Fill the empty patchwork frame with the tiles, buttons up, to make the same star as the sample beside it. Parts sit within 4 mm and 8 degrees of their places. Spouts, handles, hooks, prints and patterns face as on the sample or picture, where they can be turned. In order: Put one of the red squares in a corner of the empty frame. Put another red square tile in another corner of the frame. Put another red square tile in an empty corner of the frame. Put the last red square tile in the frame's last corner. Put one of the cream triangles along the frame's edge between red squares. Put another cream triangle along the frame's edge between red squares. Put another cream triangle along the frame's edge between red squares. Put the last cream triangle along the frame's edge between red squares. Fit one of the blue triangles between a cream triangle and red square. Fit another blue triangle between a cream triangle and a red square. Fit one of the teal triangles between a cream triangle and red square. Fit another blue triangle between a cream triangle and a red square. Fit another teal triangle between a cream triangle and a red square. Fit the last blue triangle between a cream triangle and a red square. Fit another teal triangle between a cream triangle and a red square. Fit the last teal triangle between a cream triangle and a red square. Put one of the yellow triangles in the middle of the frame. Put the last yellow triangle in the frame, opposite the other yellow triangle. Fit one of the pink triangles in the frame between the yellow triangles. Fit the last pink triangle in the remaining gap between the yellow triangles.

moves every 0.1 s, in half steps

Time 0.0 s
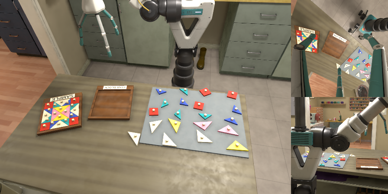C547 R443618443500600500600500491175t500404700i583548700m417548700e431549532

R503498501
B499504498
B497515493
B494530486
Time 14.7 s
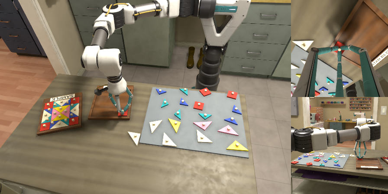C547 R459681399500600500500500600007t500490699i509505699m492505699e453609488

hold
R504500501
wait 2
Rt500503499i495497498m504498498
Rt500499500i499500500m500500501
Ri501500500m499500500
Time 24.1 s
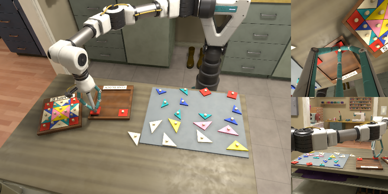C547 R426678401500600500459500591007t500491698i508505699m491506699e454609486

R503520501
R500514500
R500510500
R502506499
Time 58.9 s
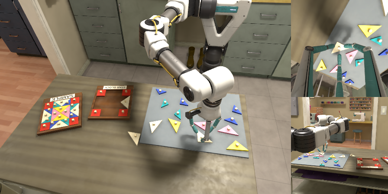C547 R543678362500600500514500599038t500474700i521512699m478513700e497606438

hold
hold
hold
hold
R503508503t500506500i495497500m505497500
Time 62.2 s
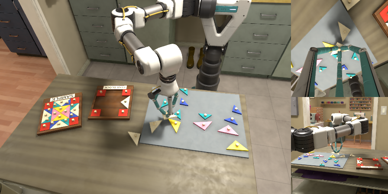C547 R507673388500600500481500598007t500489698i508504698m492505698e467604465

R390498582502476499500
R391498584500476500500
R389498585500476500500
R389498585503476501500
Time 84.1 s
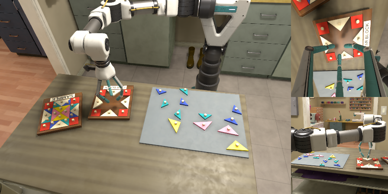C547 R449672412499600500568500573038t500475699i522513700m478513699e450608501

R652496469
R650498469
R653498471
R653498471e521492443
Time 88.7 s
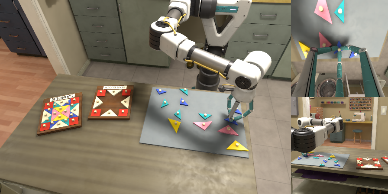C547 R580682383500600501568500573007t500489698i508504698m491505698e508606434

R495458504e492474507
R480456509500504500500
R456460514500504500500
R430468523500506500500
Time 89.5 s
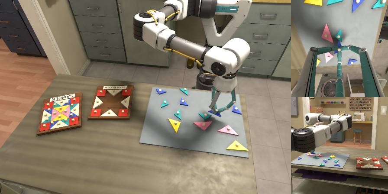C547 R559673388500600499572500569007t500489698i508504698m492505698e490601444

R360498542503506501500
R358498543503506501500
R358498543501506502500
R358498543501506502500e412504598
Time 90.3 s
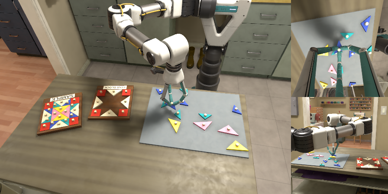C547 R513673401500600500577500564007t500489698i508504698m491504698e461604474

R358496541
R358498541501506502500
R360498542501506502500
R360498542501506502500e469508584
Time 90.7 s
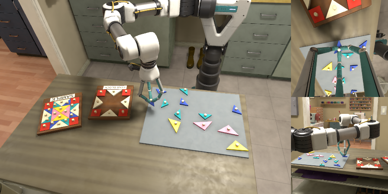C547 R490673408501600500579500562007t500489698i508504698m491504698e453606489

R360496542501508502500
R358496541
R358498543501506502500
R358498543501506502500
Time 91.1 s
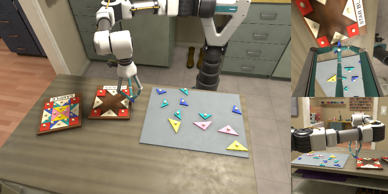C547 R466672414500600500581500559007t500489698i508504698m491504698e450607501

R358498543501506502500
R364500541501506502500
R373504538501508502500
R391508534
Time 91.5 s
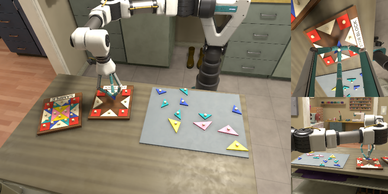C547 R444673421500600500583500556007t500489698i508504698m491504698e448609509

R412510527500506500500
R437510521
R460508513499504503500
R477506508
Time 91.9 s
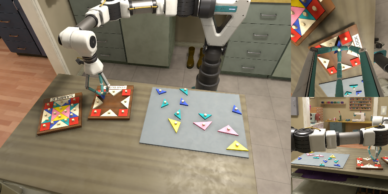C547 R431675424501600500585499553007t500489698i508504698m491504698e448610512

hold
hold
hold
hold
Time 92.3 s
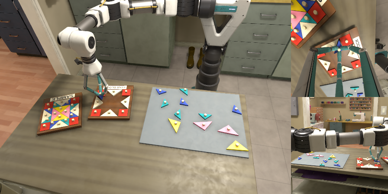C547 R430676425500600500585500553007t500489698i508504698m491504698e447611512

R505506503e499496498
R505516503500498500500
R505522503
R503522501
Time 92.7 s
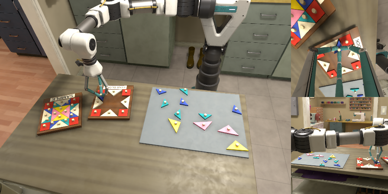C547 R430679425500600500585500553007t500489698i508504698m491504698e447610512

R501518502
R499512503
R499508503t500506498i494496498m508496497
R499504504
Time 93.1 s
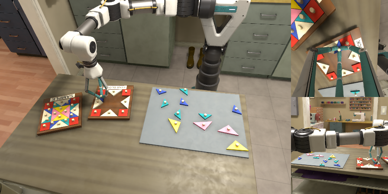C547 R429681425500600500585500553007t500489698i508504698m492505698e447611512

hold
hold
R503498501
hold
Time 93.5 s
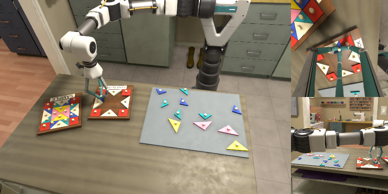C547 R429682425500600500585500553007t500489698i508505698m492505698e447611513

hold
Rt500503499i497498499m504497498
R503496501500498500500t500499500i500499500m501500500
Ri501500500m499501500
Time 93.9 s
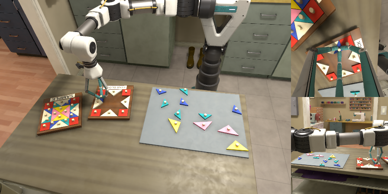C547 R429682425500600500584500554009t500488698i509505699m491505699e447611513

Rt500498500i502501500m499501500
Rm499501500
hold
Ri501501500m499501500
Ri502501500m498501500
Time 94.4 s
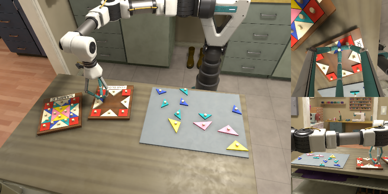C547 R429682425500600500584500554013t500487698i511506699m489507699e447611513

R503490501t500494501i507504501m493503501
R503480501t500488501i510506501m489506501
R505468503
R511460501500496500500i505503500
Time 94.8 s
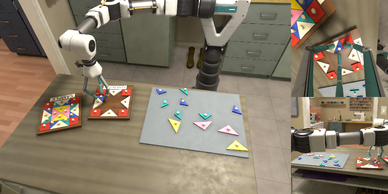C547 R429679425500600500584500554036t500475699i521512700m479512700e447611513

R525458500500490500500
R547462497500484500500
R573470493500480500500
R600476490500478500500
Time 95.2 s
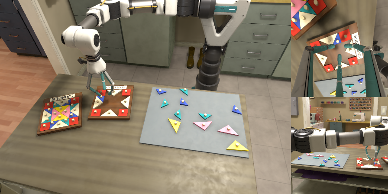C547 R437673424500600500579500561038t500475699i522513700m478513700e447610512

R620484486500476500500
R634490485500476500500
R640496485500476500500e504492473
R644496484501478497500
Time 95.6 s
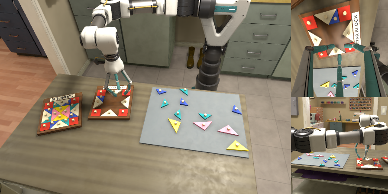C547 R458672421499600500570501571038t500475699i522513700m478513700e448609510

R644496484501478497500
R642498485499478498500
R642498485499476498500
R643498487500476500500e515488442
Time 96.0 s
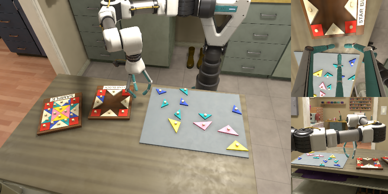C547 R480672418500600500561500580038t500475699i522513700m478513700e449607502

R643498487500476500500
R642498485500476500500
R644498484499476498500
R644498484501476497500
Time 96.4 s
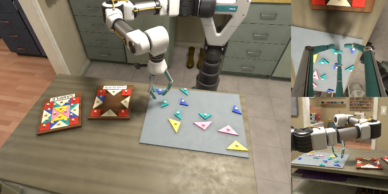C547 R503672415499600500549500587038t500475699i522513700m478513700e453605490

R639502486501478497500e538494416
R628512487500476500500e538494422
R610522489500478500500e536498431
R590526491500478500500
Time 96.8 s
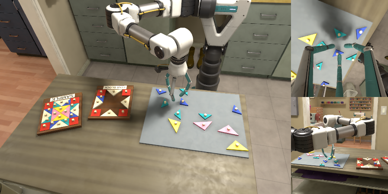C547 R523675413499600500538500593038t500475699i522513700m478513700e460604476

R568526495499482498500
R546522498499486498500
R527516499
hold
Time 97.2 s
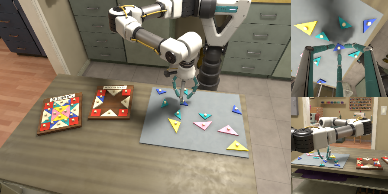C547 R530678412500600500531500595038t500475699i522513700m478513700e463605470

R506502500500498500500
hold
R503498501
hold
R503500501t500503500i497499500m503498500
R503508501t500508500i492496500m508495500
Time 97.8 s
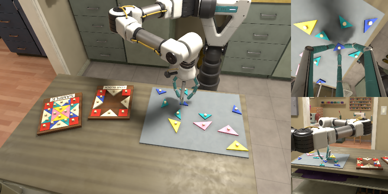C547 R530679412500600500530500595037t500475699i521512700m479512700e463605470

R502518499t500512500i489494500m511494500
R500520500t500512500i490494500m510494500
R502518499t500504499i495497498m505497498
R503510501t500501500i499499500m502499500
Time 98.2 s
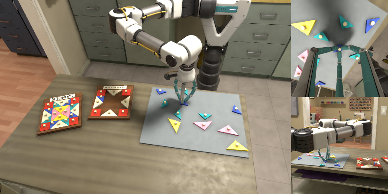C547 R530682412500600500530500595010t500489699i510506699m490506699e463607469

Rt500502499i498498499m503498499
Rt500507499i492495498m508495498
Rt500509497i489494496m510494496
hold
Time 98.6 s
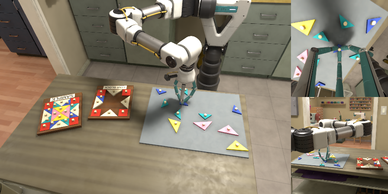C547 R530683412500600500530500595007t500490699i509505699m492505699e463607469

hold
R503486501
R501472502t500507498
R498460501500498500500
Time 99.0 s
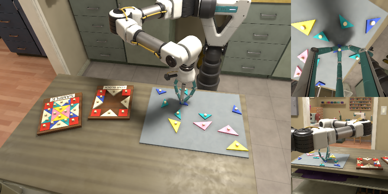C547 R530681412500600500530500595007t500490699i509505699m492505699e463606469

R490454501500496500500
R471456501500494500500
R449462498500492500500
R423472498500490500500
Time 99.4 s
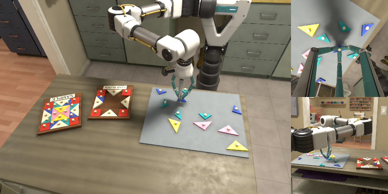C547 R526675411500600500528500596007t500490699i509505699m492505699e462604472

R402480497500490500500e467500559
R385488496500490500500e465502566
R376494495501490502500
R372496496499490503500
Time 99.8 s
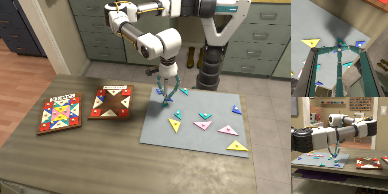C547 R509672410501600500522499598007t500490699i509505699m492505699e457605482

R372498496499490503500
R370498496498490501500
R370496496500490500500
R370496495500490500500
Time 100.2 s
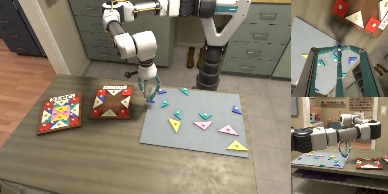C547 R487673410501600500517500599007t500490699i509505699m492505699e453607491

R372498494501490502500
R380502495501490502500
R392508498499490503500e494502519
R411510498499490503500
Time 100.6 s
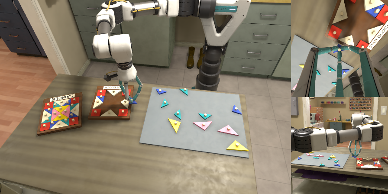C547 R467673408501600500511499599007t500490699i509505699m492505699e451608496

R430512500499490503500
R453510499
R472508499500494500500
R485504501
